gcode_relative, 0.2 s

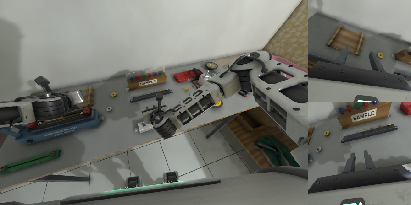R 419 -24 80, 79 16 -60, 20 -98 0, 26. L 474 329 155, 77 27 -57, 33 -94 0, 60. Base. Head -6 52. Camera 115 -8 517, 61 -6 -79, -10 -99 0

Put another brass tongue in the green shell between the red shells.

T1 G91 G1 X50.6 Y-0.8 Z0.7 A0.3 B-1.3 C-0.1 S26.0
